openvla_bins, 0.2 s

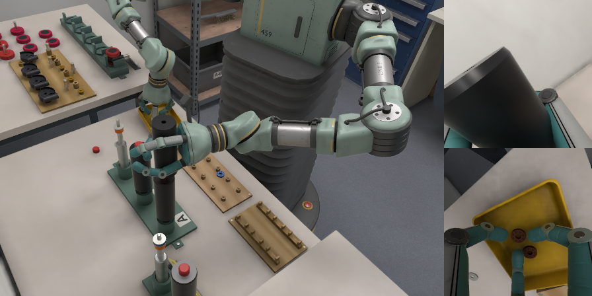R -233 -107 1322, -20 67 72, 87 46 -18, 31, tips 0 -24 133, 20 11 132, -20 11 132. L -169 11 766, -94 19 -29, -34 -67 66, 27, tips 0 -14 123, 21 -18 149, -21 -10 147. Base. Camera 871, 7 -72 -69

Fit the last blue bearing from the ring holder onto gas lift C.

132 112 109 127 129 126 55 128 128 128 128 128 128 128 128 128 128 128 128 128 128 128 57 128 128 128 128 128 128 128 128 128 128 128 128
